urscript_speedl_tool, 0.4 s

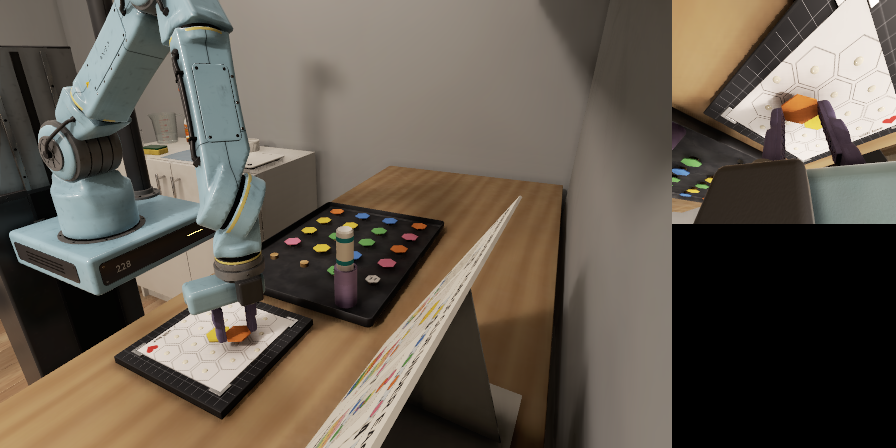R -138 362 482, 1 100 -1, -86 0 -52, 34. Base. Camera 1184, -1 39 92, 100 2 0

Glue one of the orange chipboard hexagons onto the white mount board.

speedl(in_tool([-0.002, 0.001, 0.020, 0.00, 0.00, 0.00]), a=5)
rq_move(145)
set_base([0.000, 0.000, 0.000])
